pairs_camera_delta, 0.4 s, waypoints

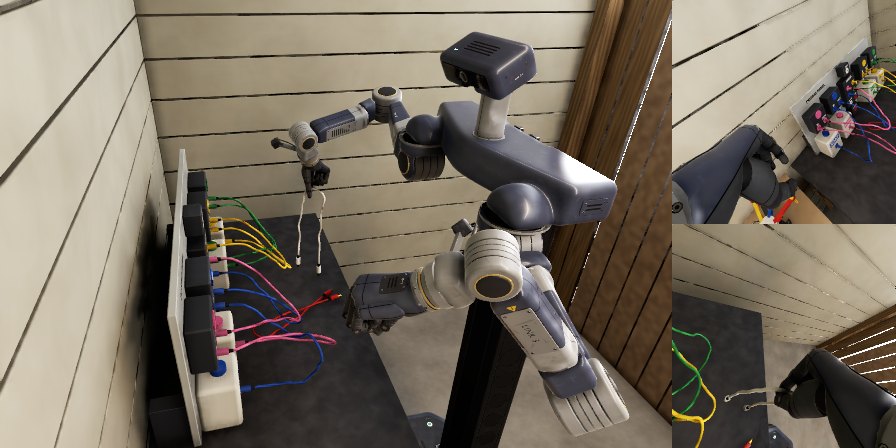R -83 -101 1536, -7 92 38, 35 -34 88, 0, tips 14 41 125, 17 50 125, 6 45 63, -10 43 56, -22 41 51. L 47 154 733, -19 72 67, 95 31 -5, 12, tips 15 -28 124, 16 -66 125, 6 -44 75, -10 -40 66, -21 -39 59. Base. Camera 1014, 2 -86 -51

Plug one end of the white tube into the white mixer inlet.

R: position x=+1 y=+1 z=+163 rotation rx=+2.2 ry=-7.4 rz=-4.7 thumb thumb_x=+2 thumb_y=+14 thumb_z=-5 index index_x=+2 index_y=-13 index_z=-5 middle middle_x=+0 middle_y=+0 middle_z=+1 ring ring_x=+0 ring_y=+0 ring_z=+0 little little_x=+0 little_y=+0 little_z=+0 | L: position x=+0 y=+0 z=+0 grip=-1 thumb thumb_x=+0 thumb_y=+0 thumb_z=+0 index index_x=+0 index_y=+0 index_z=+0 middle middle_x=+0 middle_y=+0 middle_z=+0 ring ring_x=+0 ring_y=+0 ring_z=-1 little little_x=+1 little_y=+0 little_z=-1 | base forward=+0 left=+0 turn_left=+0.0
